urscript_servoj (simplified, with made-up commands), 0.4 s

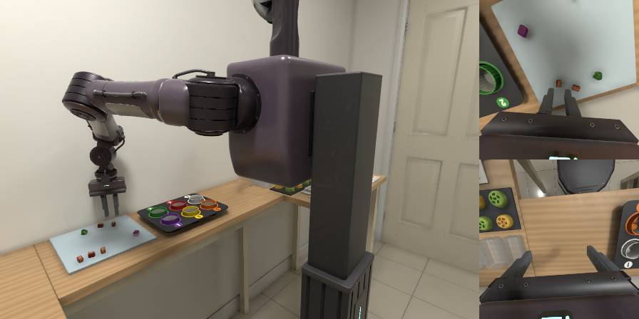R joints 113 61 -119 110 -77 7 139, 446 -300 142, 0 1 -100, 3 100 1, 110. L joints 97 26 -125 63 -63 19 103, 603 246 59, 0 0 -100, 45 89 0, 21. Torso joints 790. Base. Camera -316 565 442, 66 -71 -23, -74 -68 -2
right: servoj([1.9727, 1.0628, -2.0847, 1.9170, -1.3507, 0.1264, 2.4214])
right: rq_move(1)
left: servoj([1.6946, 0.4615, -2.1807, 1.1064, -1.1056, 0.3383, 1.7915])
left: rq_move(206)
set_torso([0.790])
set_base([0.000, 0.000, 0.0000])

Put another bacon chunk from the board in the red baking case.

right: servoj([1.9721, 1.0620, -2.0850, 1.9159, -1.3503, 0.1267, 2.4209])
left: servoj([1.6703, 0.4542, -2.1697, 1.0860, -1.1033, 0.3275, 1.8322])
set_base([0.000, 0.000, -0.0004])
